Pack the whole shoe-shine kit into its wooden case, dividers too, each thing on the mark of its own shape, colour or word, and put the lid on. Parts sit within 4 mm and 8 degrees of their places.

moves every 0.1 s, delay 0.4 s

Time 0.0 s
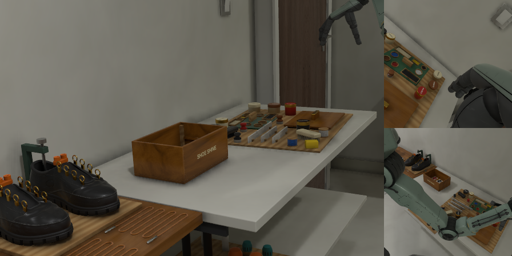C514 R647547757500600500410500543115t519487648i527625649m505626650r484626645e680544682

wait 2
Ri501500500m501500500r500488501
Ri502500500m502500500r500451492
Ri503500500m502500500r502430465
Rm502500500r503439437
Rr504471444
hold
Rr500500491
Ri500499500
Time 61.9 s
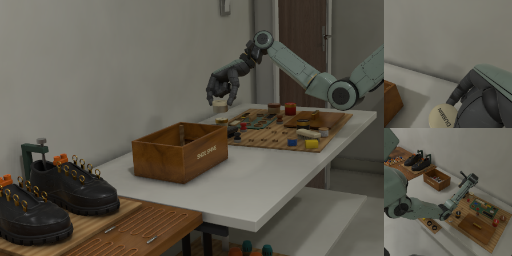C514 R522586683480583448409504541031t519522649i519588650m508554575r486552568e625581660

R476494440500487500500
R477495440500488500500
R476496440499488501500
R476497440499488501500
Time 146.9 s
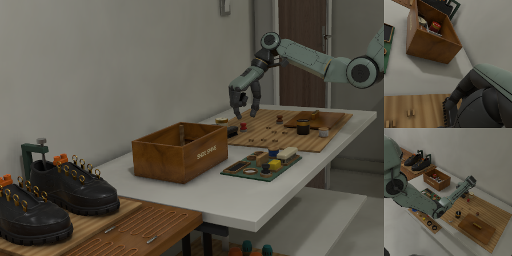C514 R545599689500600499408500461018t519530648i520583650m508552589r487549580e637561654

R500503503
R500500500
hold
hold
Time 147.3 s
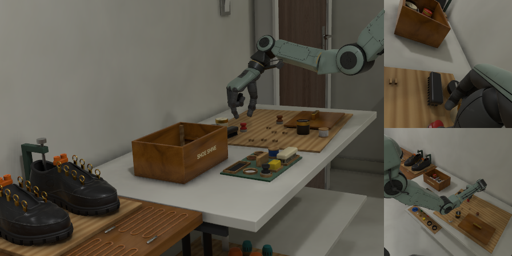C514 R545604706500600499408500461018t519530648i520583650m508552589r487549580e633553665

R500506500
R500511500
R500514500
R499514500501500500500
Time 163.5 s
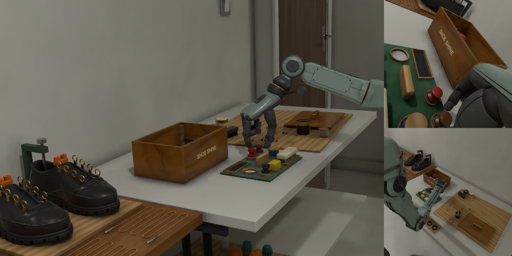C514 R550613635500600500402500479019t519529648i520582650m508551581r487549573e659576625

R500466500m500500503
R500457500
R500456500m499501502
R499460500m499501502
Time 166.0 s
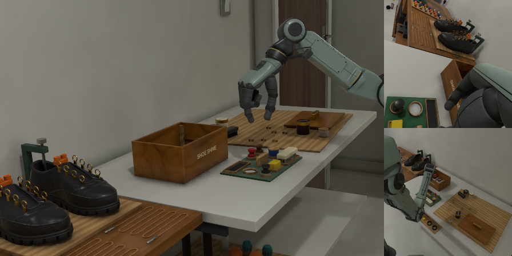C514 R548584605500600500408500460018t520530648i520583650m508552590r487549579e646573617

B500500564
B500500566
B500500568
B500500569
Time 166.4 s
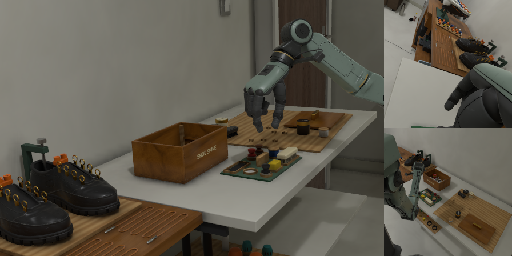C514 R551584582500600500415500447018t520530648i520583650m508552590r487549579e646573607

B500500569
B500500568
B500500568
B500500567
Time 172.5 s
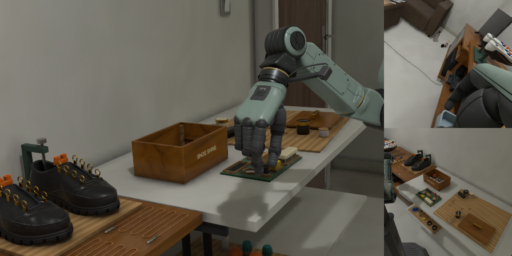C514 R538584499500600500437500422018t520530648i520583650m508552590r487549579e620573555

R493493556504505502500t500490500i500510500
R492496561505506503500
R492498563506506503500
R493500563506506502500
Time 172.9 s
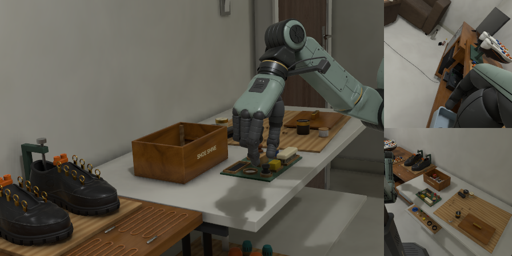C514 R537580507499600502435500424024t519526648i520586649m508552590r487549579e619573557

R492501562505506503500
R492502563506506503500
R492503563506506503500
R492503563506506503500
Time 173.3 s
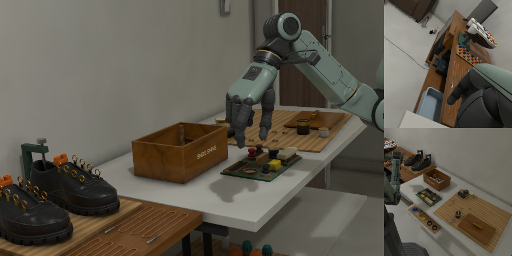C514 R535578530495600507430502429038t519517648i520596650m508552590r487549579e621574564

R492504563506506503500
R492505563506507503500
R492506563506507503500
R492506562506506503500
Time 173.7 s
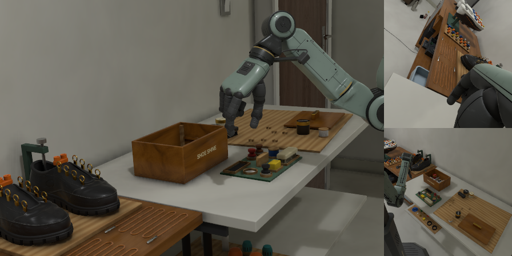C514 R532578561491598516423503437039t519517648i520596650m508552590r487549579e623575571

R492506562506506503500
R491506563506506503500
R491507563505506503500
R492508562505506504500
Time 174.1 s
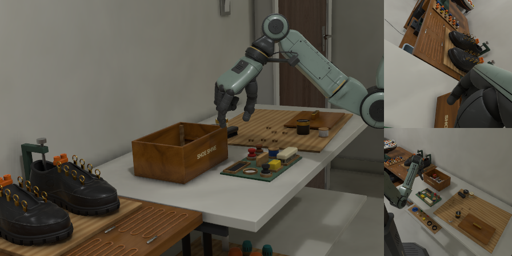C514 R529580586489597523417505444039t519517648i520596650m508552590r487549579e623575578

R492509562506506504500
R492509562506506503500
R492510562506507503500
R491511562506507504500
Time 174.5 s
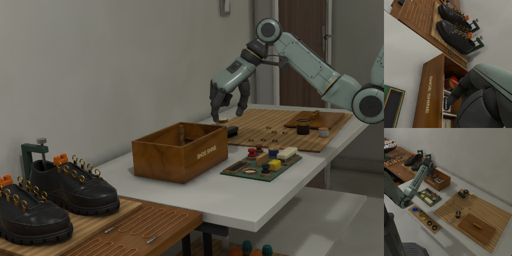C514 R526583618488594532412505453039t519517648i520596650m508552590r487549579e621573586

R491512562506506504500
R492513562505506504500
R492515561505506504500
R492517560506506504500
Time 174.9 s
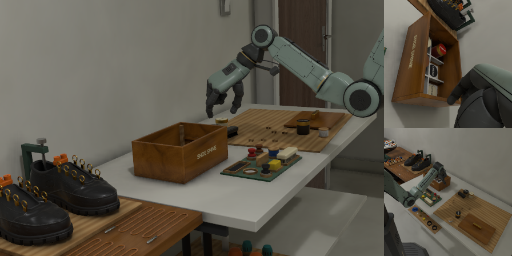C514 R523587645487591540408504462039t519517648i520596650m508552590r487549579e619570594

R492520555506505503500
R494522546505504503500
R496521530503503502500
R498517515502502501500
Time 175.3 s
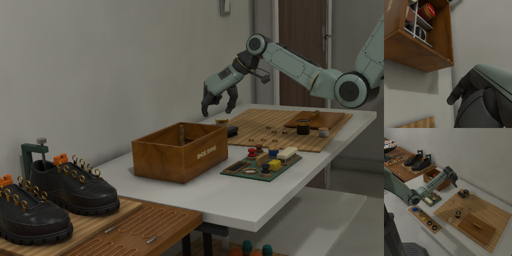C514 R520593673487587548405502470039t519517648i520596650m508552590r487549579e616566604

R498509506
hold
hold
hold
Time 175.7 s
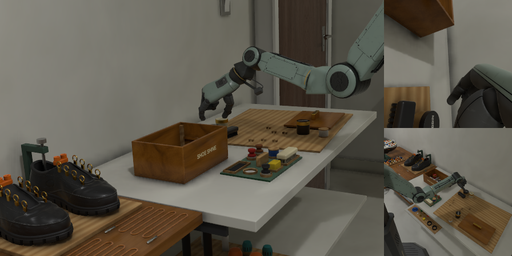C514 R518602693488584553403500477039t519517648i520596650m508552590r487549579e612561612

R500505503
R501510506
R501513505500500501500
R500513503
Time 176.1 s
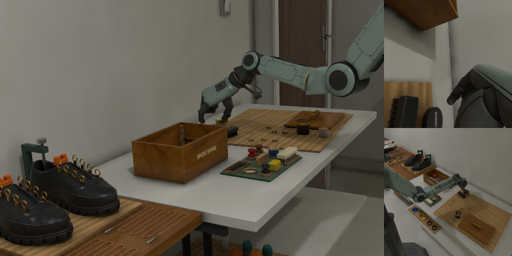C514 R517604695488583554403500477039t519517648i520596650m508552590r487549579e612560613

R500511501
R500508500
hold
hold
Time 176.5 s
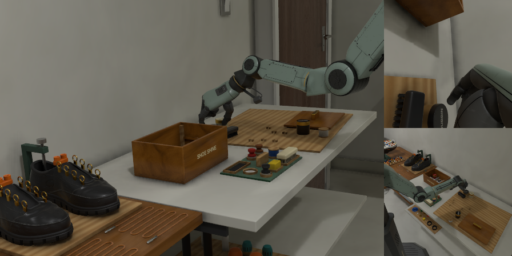C514 R518608697487583554403500477039t519517648i520596650m508552590r487549579e612560614

hold
Rt500504500i500497500
Rt500506500i500495500
hold
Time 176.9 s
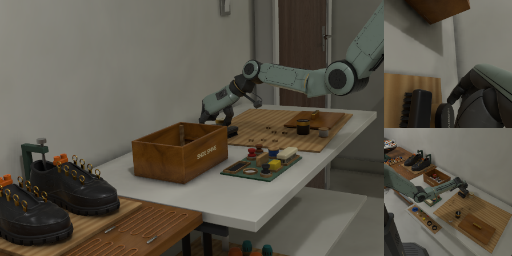C514 R517611697487583555403499477039t519517648i520596650m508552590r487549579e612560614

Rt500504500i500496500
Rt500498500i500496500
Rt500504500i500495500m500500499r500500499
Rt501512499i501489499m500500496r500500496
Rt502519497i502485498
R500497500m500500496r500500496
R500493500t501519496i502482497m500500496r500500497
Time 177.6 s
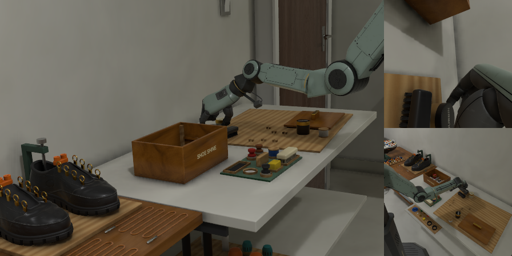C514 R517611697487583555403499477032t519520649i520591650m508552590r487549579e612560614

R500483498500501500500m500500496r500500497
R499472494500504500500m500500496r500501497
R497469484500509500500m500500496r500501497
R495472473500515500500
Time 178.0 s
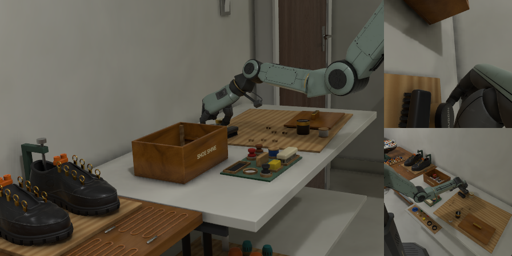C514 R517611697487583554403499477029t520523649i520590650m508552585r487549575e612560614

R494475467500519499500m500500497r500501497
R493479465500522499500m500501497r500501497
R493482463501523500500
R493484461501524500500m500501498r500501498
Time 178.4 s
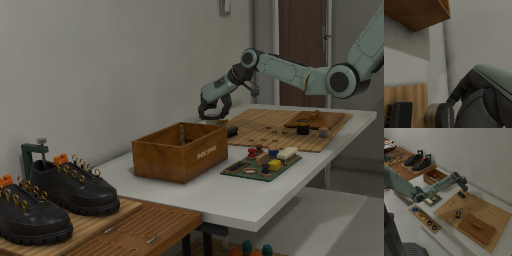C514 R517599692492583555401499487029t519524648i520590650m508552580r487550571e612561611

R492484458500526499500
R490484455500528499500
R490486452500529500500
R490487450500531500500
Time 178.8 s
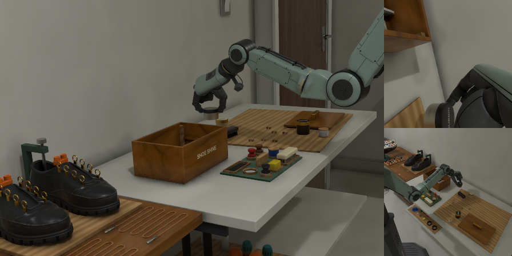C514 R515591677511583555402499520029t519524648i520590650m508553577r487551568e609564600

R491488449500532499500
R490490449500532499500
R491494452500530499500
R493498456500527499500
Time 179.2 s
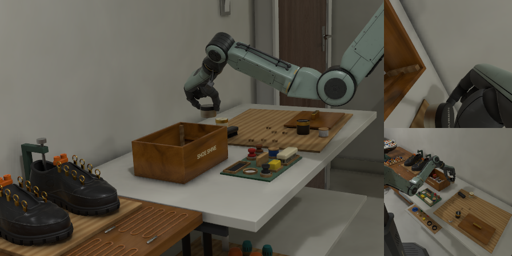C514 R512584656532583545420499559029t519524648i520590650m508554576r487551567e599561590

R495503467499521499500
R497507480499513499500
R499507491499506499500
hold
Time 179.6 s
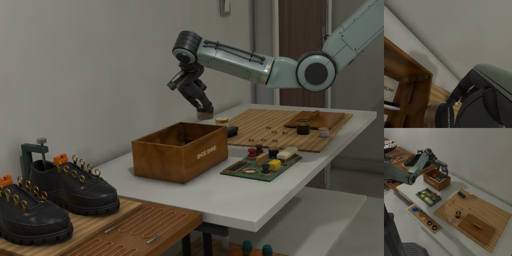C514 R508581634549583526455499589029t519524648i520590650m508554576r487551567e582550582

hold
hold
R500504498500500500500
R500510497
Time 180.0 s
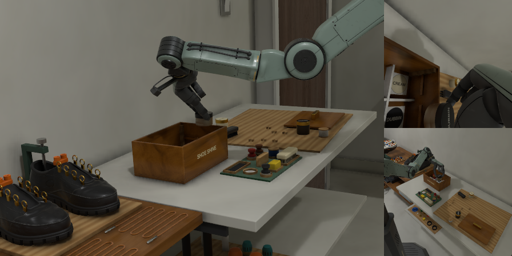C514 R507584626553583517471499596029t519524648i520590650m508554576r487551567e574541579

R500518498501500500500
R500524500
R500529500
R500530500
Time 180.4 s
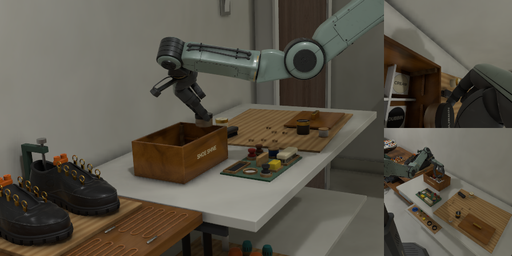C514 R507585626553583516471500596029t519524648i520590650m508554576r487551567e574541579

R500527500
R500523500
R501519500
R502515501
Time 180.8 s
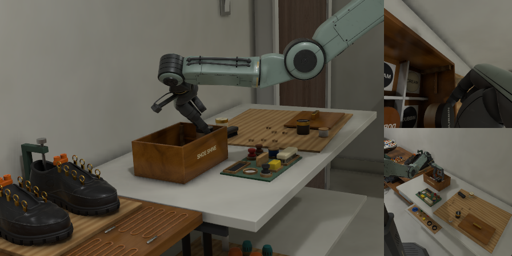C514 R507596625554583517471499596029t519524648i520590650m508554576r487551567e574541578

R503512501
R503510501
R502508500
R500505500
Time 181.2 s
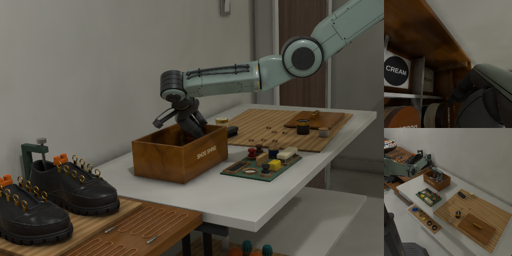C514 R507606625554583517471499596029t519524648i520590650m508554576r487551567e573539578

hold
hold
hold
Rt500509499i501490499
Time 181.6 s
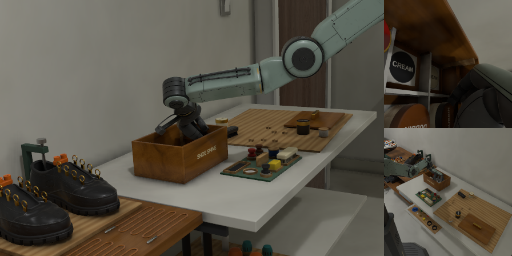C514 R508610626553583517471499596029t519524648i520590650m508554576r487551567e573540578

Rt500499500i500499500
Ri500501500
hold
Rt500500499i500501500
Rt500499500i500501500
Rt500497500i500503500
hold
Ri500501500m500499503r500499502
Rm500499507r500499506
R499499500t500499500m500498509r500499508
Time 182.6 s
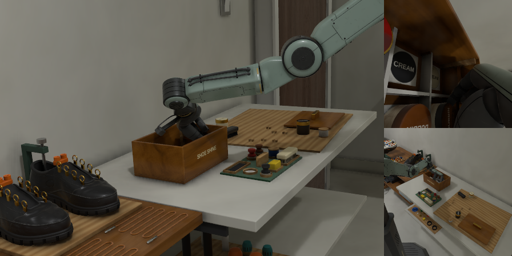C514 R508611626553583517471499596035t519520648i519594650m508554576r487551567e573539578

R498496499m500499508r500499507
R497492499m500500506r500499506
R496489499m500501504r500498505
R497485499m500501503r500499503
R499482499
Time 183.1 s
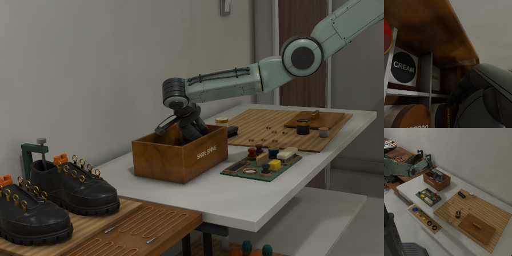C514 R508610626553583517471499596036t519519648i519595650m508552584r487550574e572539579

R500476501
R501468503
R503465512500498499500
R506468526500494499500
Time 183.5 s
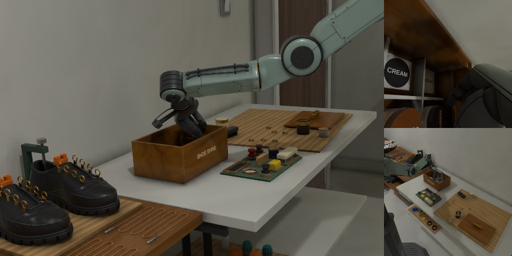C514 R506605625553583517471499596036t519518648i519595650m508552589r487548579e572539578

R508475541500490499500
R510486552501487498500
R512494558501486498500
R512500558501486499500
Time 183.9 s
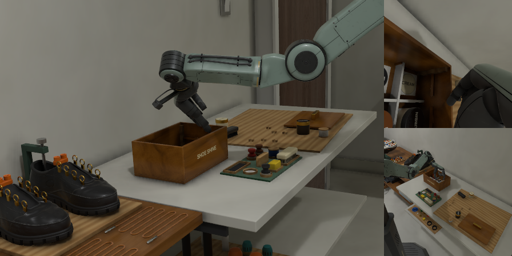C514 R507593628553583518470499595036t519518648i519595650m508553589r487548579e575542579

R512504558502486499500
R512507558502486499500
R512509558501486499500
R512512557501486499500
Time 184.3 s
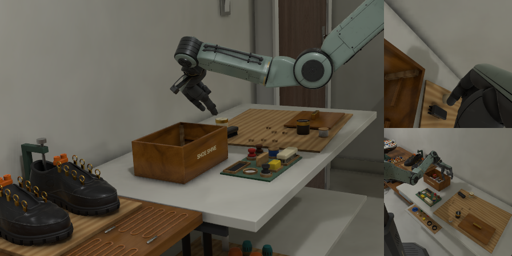C514 R512585653550582529451500587036t519518648i519595650m508553589r487548579e582549587

R511515557501486500500
R511517556501486500500
R511519552501486500500
R510521547501488500500
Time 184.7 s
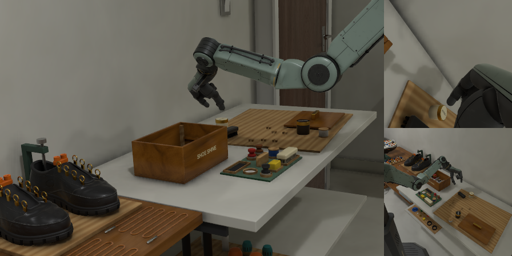C514 R517587675546580539436500576036t519518648i519595650m508553589r487548579e591553598

R507521536501491500500
R504518521500494501500
R501512509500497501500
R500506502
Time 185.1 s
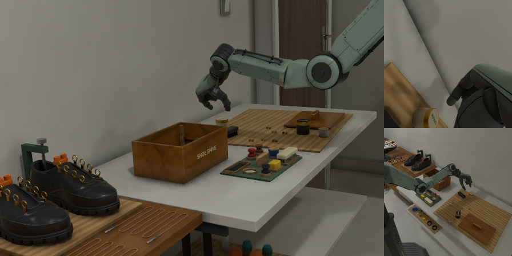C514 R523596703537579549420501560036t519518648i519595650m508553589r487548579e597553608

hold
hold
R500500500
R500502500
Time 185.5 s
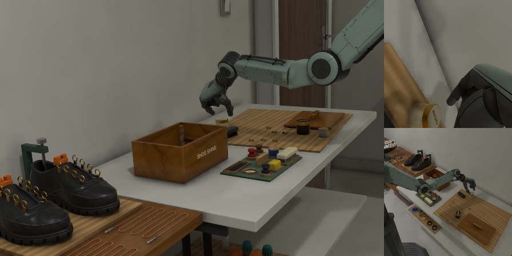C514 R524602712533579552416500554036t519518648i519595650m508553589r487548579e599552614

R500507500
R500511499
R500512499
R500512500
R500509500
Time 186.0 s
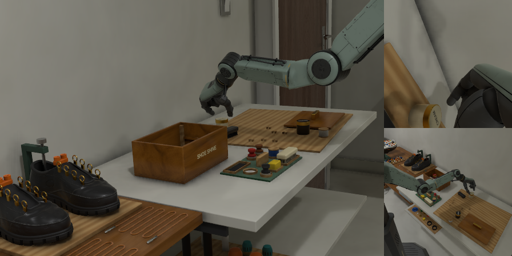C514 R524602712533579552416500554036t519518648i519595650m508553589r487548579e599552614

R500505500
hold
hold
hold
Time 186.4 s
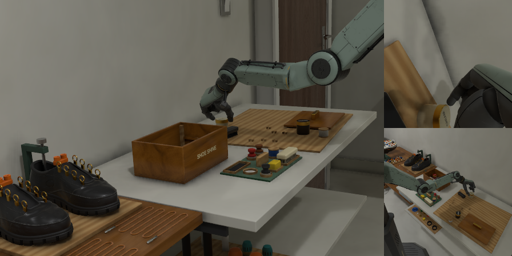C514 R524608711533579552416500554036t519518648i519595650m508553589r487548579e599551614

Rt500503500i500496500
Rt500505500i500495500
Ri500495500
Rt500504500i500494500
Rt500503500i500495500
